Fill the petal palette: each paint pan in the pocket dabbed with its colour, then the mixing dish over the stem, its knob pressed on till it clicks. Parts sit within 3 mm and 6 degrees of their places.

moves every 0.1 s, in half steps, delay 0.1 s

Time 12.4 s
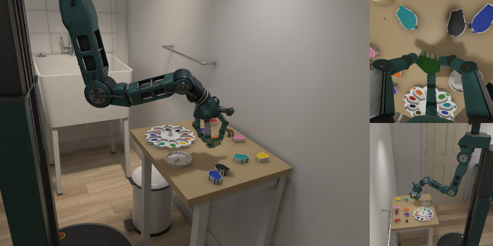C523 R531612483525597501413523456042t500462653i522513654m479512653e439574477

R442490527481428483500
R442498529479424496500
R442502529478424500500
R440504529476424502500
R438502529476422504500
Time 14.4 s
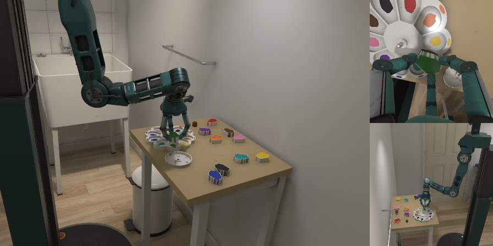C523 R499619498505600502530500405042t500462653i522513654m479512653e436575478

R500512498499502508500
R500512498499502506500
R500510500
R500508500
R500508500
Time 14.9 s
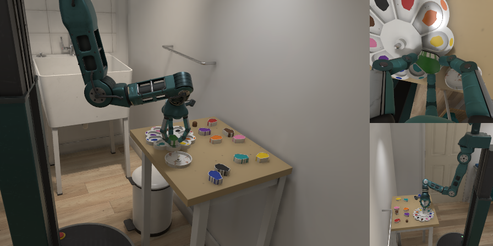C523 R499622498500600501529501404042t500462653i522513654m479512653e439574478

R500508500
R500508500
R500510500
hold
R500502500
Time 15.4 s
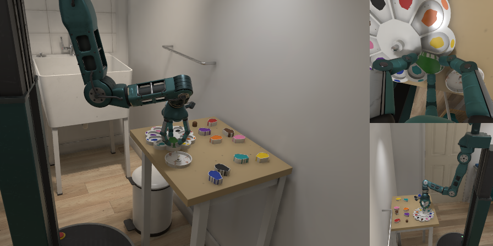C523 R499625498500600501529501404042t500462653i522513654m479512653e438574478

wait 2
Rt500501500i499500500m501500500
Rt500501500
R500498500t500499500i501500500m499500500
R500496500t500498500i501500500m499500500
R500488500t500497500i501501500m499501500
R504478501502498498500i502501499m498501499
R519466503504492479500t500492500i510505499m490506499
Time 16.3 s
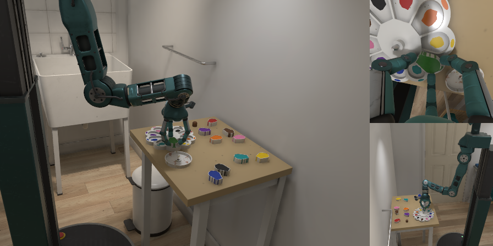C523 R499624498500600501529501404047t500459653i524514654m477513654e438574478

R540458505507482458500i513508499m487508499
R565462511503468451500t500496499
R588470515496458452500t500501499i506504499
R605476518487452464500t500503500
R611482519480450477500t500504500
